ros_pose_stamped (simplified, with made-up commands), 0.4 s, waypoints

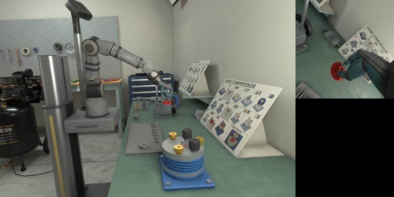R 490 -72 158, 0 -1 -100, 100 2 0, 6, tips 13 26 104, 13 52 105, 6 38 53. Base. Camera 360 -1041 368, 2 98 -20, 100 -3 -4
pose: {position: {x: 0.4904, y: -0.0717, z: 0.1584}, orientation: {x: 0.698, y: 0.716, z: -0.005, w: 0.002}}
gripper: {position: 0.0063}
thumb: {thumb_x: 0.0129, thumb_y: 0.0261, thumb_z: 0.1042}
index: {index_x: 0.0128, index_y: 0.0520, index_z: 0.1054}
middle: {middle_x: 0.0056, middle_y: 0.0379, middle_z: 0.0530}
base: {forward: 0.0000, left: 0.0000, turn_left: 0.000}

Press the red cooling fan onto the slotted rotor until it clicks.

pose: {position: {x: 0.4901, y: -0.0777, z: 0.1581}, orientation: {x: 0.698, y: 0.716, z: -0.003, w: 0.001}}
gripper: {position: 0.0000}
thumb: {thumb_x: 0.0136, thumb_y: 0.0334, thumb_z: 0.1018}
index: {index_x: 0.0139, index_y: 0.0442, index_z: 0.1032}
middle: {middle_x: 0.0056, middle_y: 0.0380, middle_z: 0.0530}
base: {forward: -0.0018, left: -0.0750, turn_left: -0.001}
